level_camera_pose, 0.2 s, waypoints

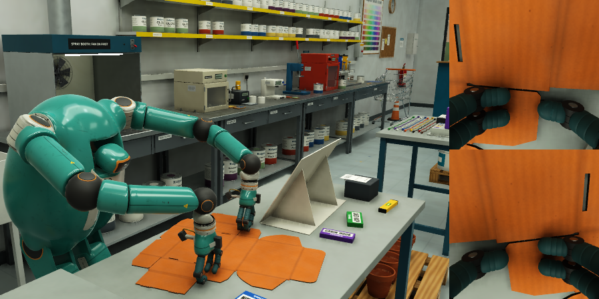R -41 636 1155, 5 99 10, 37 -11 92, 27, tips 0 -23 130, 12 21 131, -12 21 131. L 84 637 1489, -4 99 -10, 35 10 93, 25, tips 0 21 130, 12 -21 130, -12 -21 130. Base. Camera 1438, 0 23 97, 100 -1 0
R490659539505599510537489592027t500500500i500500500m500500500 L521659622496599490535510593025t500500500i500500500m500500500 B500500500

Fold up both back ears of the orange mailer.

R490659541505599512537487592013t500507498 L520659620495599489535512593012t500494497
